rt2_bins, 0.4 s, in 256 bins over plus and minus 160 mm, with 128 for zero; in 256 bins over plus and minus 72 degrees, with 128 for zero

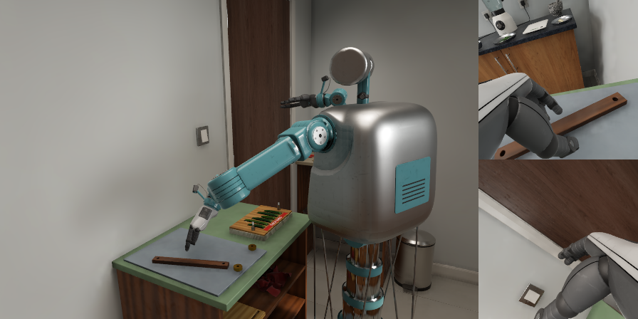R 464 -28 507, 37 93 -3, 90 -37 -23, 96, tips 15 -12 123, 21 106 124, 4 106 125. L 286 552 73, 28 28 -92, 73 -68 1, 27, tips 15 -18 125, 15 -75 126, 6 -44 74. Base. Camera -719 957 615, 83 -51 -23, -53 -85 -4

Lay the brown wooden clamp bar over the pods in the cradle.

0 128 128 128 128 128 128 0 128 128 128 128 128 128 128 128 128 109 137 123 130 127 129 184 128 128 128 128 128 128 128 128 128 128 128 128
